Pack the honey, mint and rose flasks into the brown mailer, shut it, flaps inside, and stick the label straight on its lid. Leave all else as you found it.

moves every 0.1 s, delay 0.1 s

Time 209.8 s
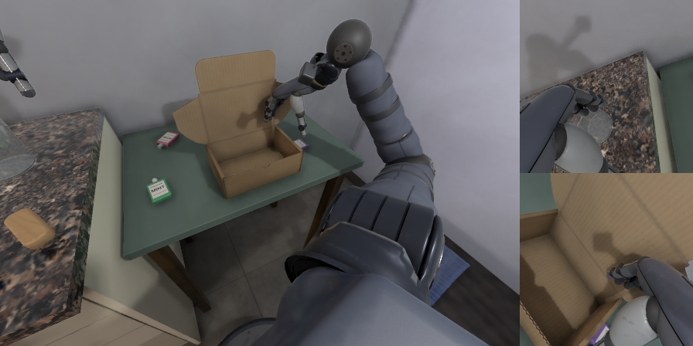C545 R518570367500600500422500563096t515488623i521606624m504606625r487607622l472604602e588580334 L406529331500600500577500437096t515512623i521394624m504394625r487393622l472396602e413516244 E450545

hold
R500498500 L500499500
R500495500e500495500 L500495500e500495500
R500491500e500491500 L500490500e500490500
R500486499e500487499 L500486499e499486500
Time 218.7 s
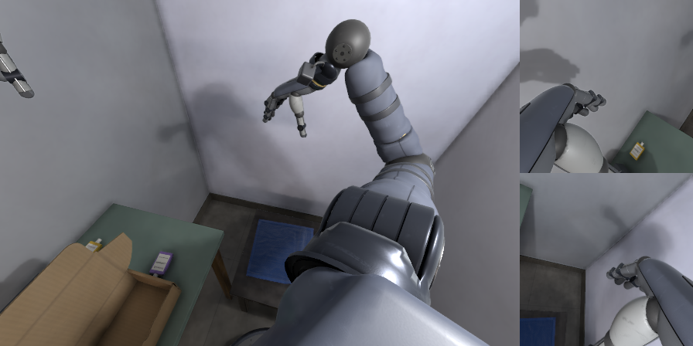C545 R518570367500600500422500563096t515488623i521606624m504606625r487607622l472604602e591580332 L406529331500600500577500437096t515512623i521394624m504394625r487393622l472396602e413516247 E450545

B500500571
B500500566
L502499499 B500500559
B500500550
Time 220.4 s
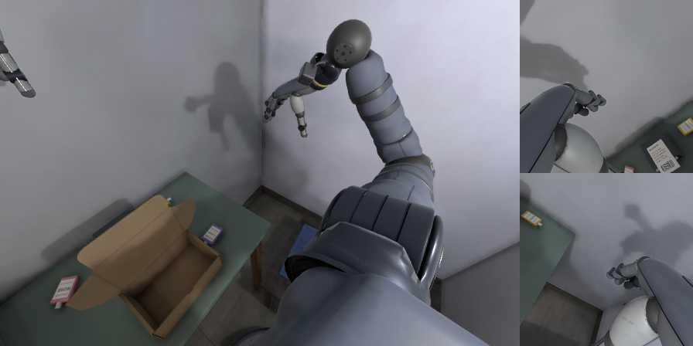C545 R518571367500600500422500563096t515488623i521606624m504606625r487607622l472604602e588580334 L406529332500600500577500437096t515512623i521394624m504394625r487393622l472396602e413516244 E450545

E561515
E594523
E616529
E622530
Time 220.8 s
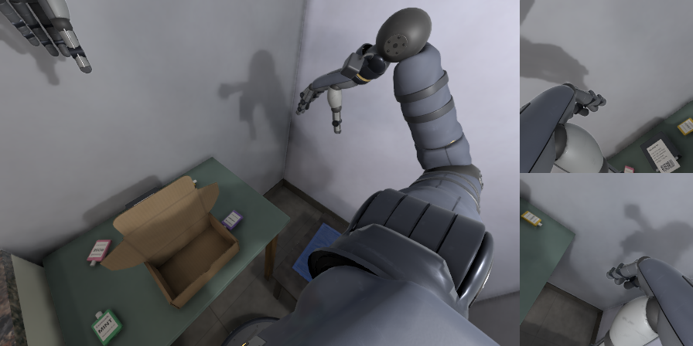C548 R547569361500600500438500578096t515488623i521606624m504606625r487607622l472604602e608579314 L430528350500600500562500422096t515512623i521394624m504394625r487393622l472396602e418515264 E462548

E610527
E582520
hold
hold
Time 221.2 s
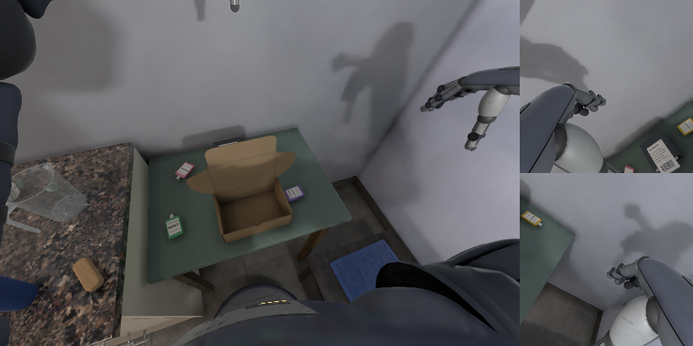C555 R602567328500600500481500598096t515488623i521606624m504606625r487607622l472604602e635577258 L493526373500600500519500402096t515512623i521394624m504394625r487393622l472396602e443513301 E490555

hold
hold
hold
hold
hold
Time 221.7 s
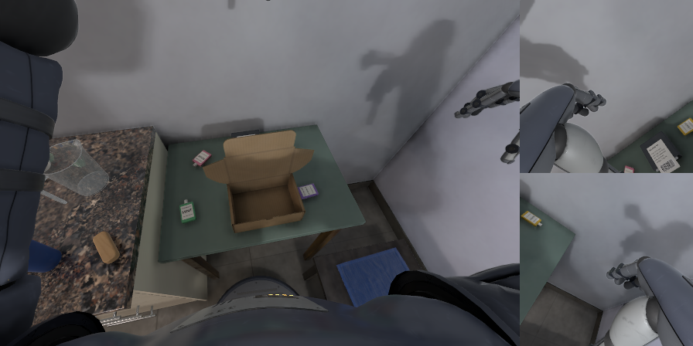C556 R609567321500600500488500599096t515488623i521606624m504606625r487607622l472604602e636577248 L504525373500600500512500401096t515512623i521394624m504394625r487393622l472396602e448513306 E494556

L495508500500498500500t500494501i500506501m500507500r500507500l500505503e493501501
L489519501500496500500t500489501i500512501m500512500r500512500l500509505e484502501
L481532503500493500500t500488501i500514501m500512500r500512500l500509504e476510504
L475541504499490500500t500488500i500511500m500512500r500512500l501510504e474518507
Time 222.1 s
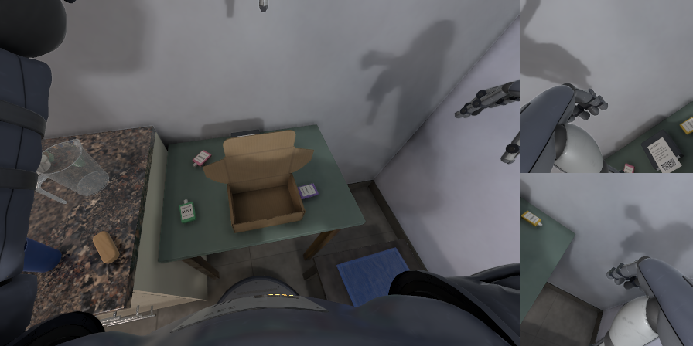C556 R609567321500600500488500599096t515488623i521606624m504606625r487607622l472604602e636577249 L500531374500600500516500401085t515503624i521404626m504403625r488403622l472402606e444513306 E494556

L473546504499489500500t500492501i500503500m500502500r500506500l501505502e474522507
L474548504500489501500t500498500i500501500m500502500r500502500l500504501e477523506
L475548504500490501500t500493500i500503500m500502500r500502500e477524504
L475547503500490500500t500482499i500509500m500506500e479523503
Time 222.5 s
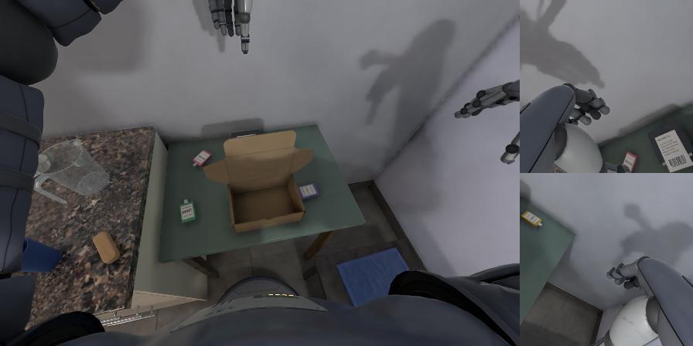C556 R609567321500600500488500599096t515488623i521606624m504606625r487607622l472604602e636577248 L489552375499600500532500405070t515495625i521411626m504409625r488410622l473411609e433522308 E494556

L474547503500489500500t500499500i500501500m500501500e481523502
L473547504500490500500t500506500m500501500e481525501
L474547504500490500500e483524500
L474548503500490500500e484524499
